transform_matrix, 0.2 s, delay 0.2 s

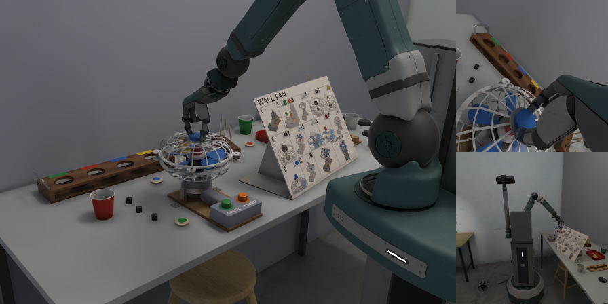R 215 -519 187, -2 -3 -100, 29 -96 3, 20, tips 16 22 124, 16 70 125, 6 45 63. Base. Camera 672 505 580, -44 -82 -37, -88 47 2
matrix: 0.956 0.294 -0.018 0.215 0.293 -0.955 -0.033 -0.519 -0.027 0.027 -0.999 0.187; gripper: 0.020; thumb: 0.016 0.022 0.124; index: 0.016 0.070 0.125; middle: 0.006 0.045 0.063
base: 0.000 0.000 0.000

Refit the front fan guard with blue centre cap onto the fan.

matrix: 0.956 0.294 -0.017 0.215 0.294 -0.955 -0.033 -0.520 -0.026 0.027 -0.999 0.176; gripper: 0.005; thumb: 0.018 0.048 0.117; index: 0.019 0.044 0.117
